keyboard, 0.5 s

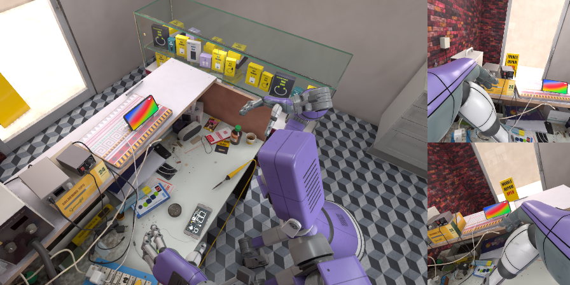R 171 615 578, -65 55 -52, -67 -10 73, 96, tips 15 -12 123, 21 106 124, 4 106 125, -13 107 122. L -51 572 172, -5 68 74, 94 27 -18, 96, tips 15 12 123, 21 -106 124, 4 -106 125, -13 -107 122. Camera 1087, 4 79 62, 100 -5 0

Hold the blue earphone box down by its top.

R> x25 index -6 0 0 middle 2 -61 -47 ring 2 -66 -51
